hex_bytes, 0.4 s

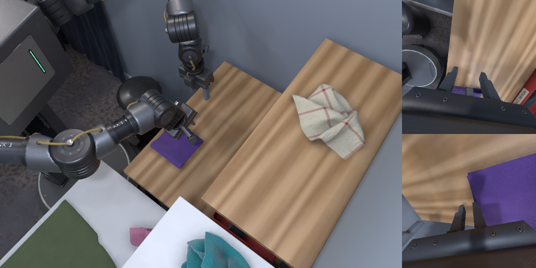R -68 1010 567, 24 91 33, -60 41 -68, 18. L -30 955 668, 11 99 -9, 79 -14 -60, 50. Base. Camera 1842, -2 88 47, 100 3 0

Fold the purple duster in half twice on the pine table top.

8097FC6CC87A7FB7FBDDD8008008008008008008B6800800800
